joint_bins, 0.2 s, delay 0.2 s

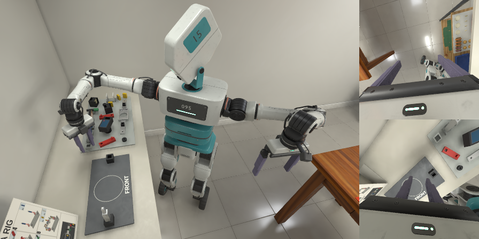R joints 121 79 -112 104 -82 96 -49, 400 -436 219, 1 1 -100, -96 29 -1, 46. L joints 168 79 -136 111 -66 115 -119, 316 415 349, 0 0 -100, 48 -88 0, 128. Torso joints 400. Base. Camera 850 185 989, -71 -22 -67, -33 94 4

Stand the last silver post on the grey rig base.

148 162 126 129 112 148 131 91 128 128 128 128 128 128 128 255 128 128 128 128
